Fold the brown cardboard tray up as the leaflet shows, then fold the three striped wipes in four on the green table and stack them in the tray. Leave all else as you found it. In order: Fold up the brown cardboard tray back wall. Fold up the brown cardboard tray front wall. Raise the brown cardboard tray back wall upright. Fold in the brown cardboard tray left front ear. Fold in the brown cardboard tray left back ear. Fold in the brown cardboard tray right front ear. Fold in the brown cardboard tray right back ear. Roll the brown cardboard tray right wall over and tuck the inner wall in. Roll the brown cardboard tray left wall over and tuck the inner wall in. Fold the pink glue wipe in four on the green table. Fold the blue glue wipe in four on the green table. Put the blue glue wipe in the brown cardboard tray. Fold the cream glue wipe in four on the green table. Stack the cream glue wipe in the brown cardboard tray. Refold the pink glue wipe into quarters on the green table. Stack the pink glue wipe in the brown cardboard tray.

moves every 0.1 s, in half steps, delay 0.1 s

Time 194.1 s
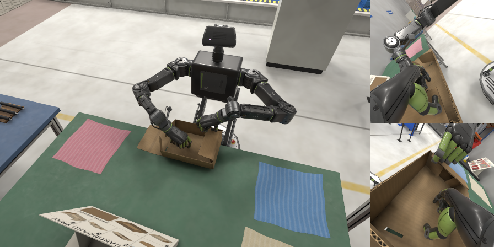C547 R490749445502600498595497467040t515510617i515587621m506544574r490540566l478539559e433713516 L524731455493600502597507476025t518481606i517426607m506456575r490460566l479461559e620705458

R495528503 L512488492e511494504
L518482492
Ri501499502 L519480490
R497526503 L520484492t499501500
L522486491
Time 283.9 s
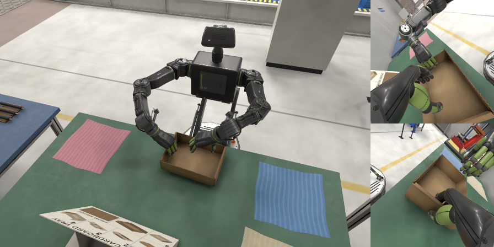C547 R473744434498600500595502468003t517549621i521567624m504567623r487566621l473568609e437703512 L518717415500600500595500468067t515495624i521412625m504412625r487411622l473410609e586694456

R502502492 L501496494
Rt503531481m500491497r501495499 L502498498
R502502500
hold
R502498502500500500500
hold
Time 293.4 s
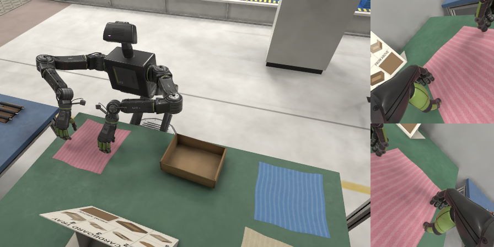C547 R339743462501600502479503402050t515514625i521579625m504580625r488580622l473582609e296683545 L395742441502600502550497587049t515485624i521421625m504421625r487419622l472418609e482699473

R502516500 L504516501
L502504502500500500500
hold
hold
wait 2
R499496504 L500496502
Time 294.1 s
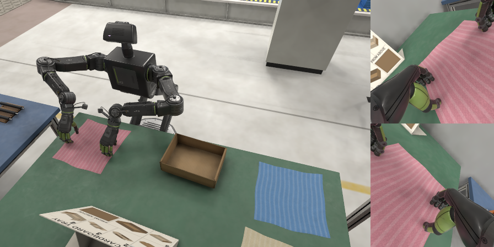C547 R339748462501600503479503402050t515514625i521579625m504580625r488580622l473582609e296685544 L396747440501600502549497587049t515485624i521421625m504421625r487420622l472418609e483701473

L500496500
R499496504
hold
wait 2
R500500502 L500500502
R500504502 L500502502
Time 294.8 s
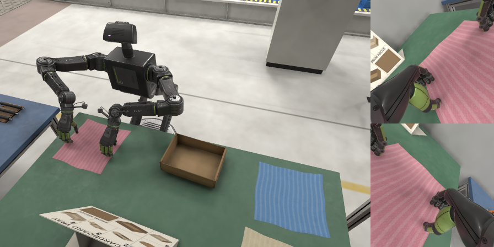C547 R339748462501600503479503402050t515514625i521579625m504580625r488580622l473582609e296685544 L396747440501600502549497587049t515485624i521421625m504421625r487420622l472418609e483701473

R502506502 L502504502
R502504502 L502504502
R502504502 L502506502
R500506502 L502508502
R500508500
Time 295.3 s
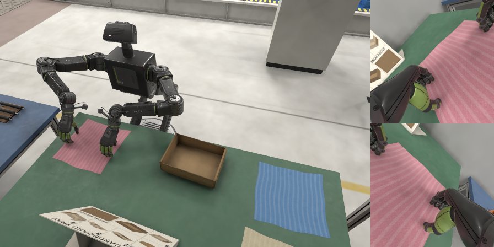C547 R339749463501600502479502402050t515514625i521579625m504580625r488580622l473582609e295686544 L396748440501600502549498587049t515485624i521421625m504421625r487420622l472418609e483702473

Rm500500501
Ri500501501
Rm501500501
Ri500502501 Lm500499501
Rm501501501
Rt500505499i500496500m500495500r500495500l500496500 Lt500495501i500504501m500504501r500505500l500505500
Ri500495500 Li500505500l500506500
Rt500505500i500494500m500495500r500495500l500496500 Lt500495500m500505500r500505500l500506500
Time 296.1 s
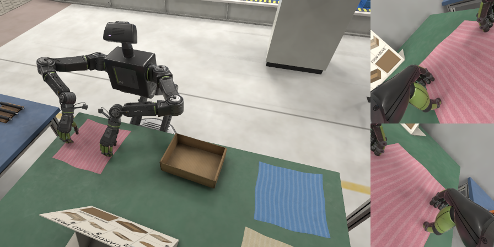C547 R339749462501600501479501402045t515516624i521577626m504577625r488577622l473580609e295686544 L396748440501600501549499587046t515483624i521422626m504422625r487422622l472421609e483702473

R501506504t500504500i500494500m500495500r500495500l500496500 Lt500495500i500506500m500505500r500505500l500506500
Rt500503500i500494500m500495500r500495500l500496500 L501506504t500495500m500505500r500505500l500506500
Rt500504500i500494500m500495500r500495500l500496500 Li500504500m500504500r500505500l500505500
Rt500504500i500494500m500495500r500495500l500496500 Lt500495500i500505500m500505500r500505500l500505500
Rt500504500i500494500m500495500r500495500l500496500 Lt500495500i500505500m500505500r500505500l500505500
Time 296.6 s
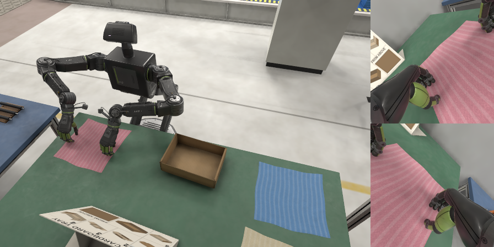C547 R339749462501600501479501402032t515522624i521569626m504569625r488570622l473574609e295686544 L395748440501600501549499587033t515476625i521428625m504429625r487430622l472430609e483702473

Rt500504500i500494500m500495500r500495500l500496500 Lt500495500i500505500m500505500r500505500l500505500
Rt500504500i500494500m500495500r500495500l500495500 Lt500495500i500505500m500505500r500505500l500505500
Rt500504500i500494500m500495500r500495500l500495500 Lt500495500i500505500m500505500r500505500l500505500
Rt500504500i500494500m500495500r500495500l500495500 Lt499495500i500505500m500505500r500505500l500505500
Rt500504500i500494500m500495500r500495500l500495500 Lt499495500i500505500m500505500r500505500l500505500
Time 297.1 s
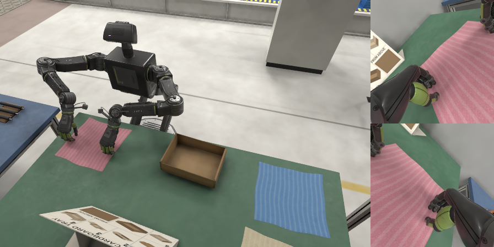C547 R339749462501600502479502402018t515528624i521561626m504561625r488562622l473567609e295686544 L395748440501600502549498587018t516469625i521435625m504437625r487437622l472438609e483702473

Rt500504500i500494500m500495500r500495500l500495500 Lt500495500i500505500m500505500r500505500l500505500
Rt499505500i500494500m500495500r500495500l500495500 Lt500494500i500505500m500505500r500505500l500505500
Rt499505500i500494500m500495500r500495500l500495500 L503508503t500494499i500505500m500505500r500505500l500505500
Rt500505500i500494499m500495500r500495500l500495500 Lt500494499i500505500m500505500r500506500l500505500
Rt500505500i500493498m500495500r500495500l500495500 Lt500494500i500505500m500505500r500506500l500505500
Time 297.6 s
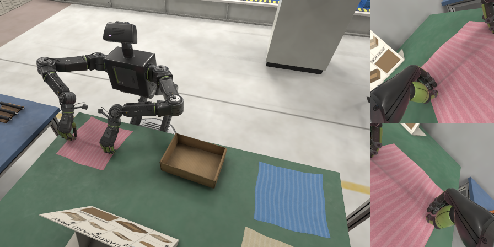C547 R339749462501600502479502402004t515535624i521553626m504554626r488554622l473559609e295686544 L395748440501600502549498587004t515462625i521442625m504444625r487445622l472445609e483702473

Rt500505500m500495500r500495500l500495500 Li500506500m500505500r500506500l500505500
R497506503t500505500m499495500r500495500l500495500 L503508503i500506500m500506500r500505500
Rt500506500l500494500 L503508503t500498499i500507499m500501499
R497508503t500508500m500498500 Li500508498
Rt500508499 Lt501479493i499510496m500506497
